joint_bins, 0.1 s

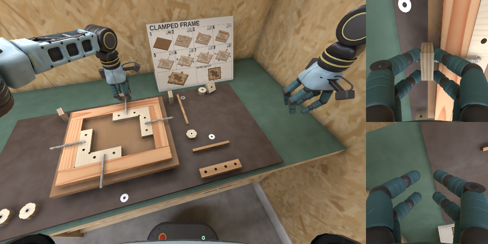R joints 115 70 -103 104 101 -98 -57, 449 -344 197, 0 1 -100, 0 100 1, 17, tips 19 -17 131, 19 17 132, -19 16 131, -19 -17 131. L joints 104 29 -118 60 112 -79 39, 602 242 104, 0 0 -100, -97 -24 0, 12, tips 19 14 131, 19 -14 131, -19 -14 131, -19 15 131. Torso joints 685. Base. Head 0 52. Camera 129 -1 528, 61 0 -79, 0 -100 0

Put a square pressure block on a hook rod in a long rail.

128 128 128 128 128 128 128 41 128 128 128 128 128 128 128 128 128 128 128 128 129 130 128 133 127 129 130 1 128 128 128 128 128 128 128 128 128 128 128 128 128 128 128 128 128 128
